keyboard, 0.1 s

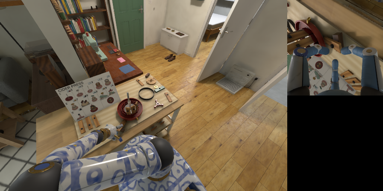R -196 763 334, 19 82 54, -84 43 -35, 34, tips 0 -25 133, 21 12 133, -22 13 133. Base. Camera 853, 0 75 66, 100 0 0

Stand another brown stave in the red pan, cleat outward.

> f3 s3 i2 q4 l5 x1
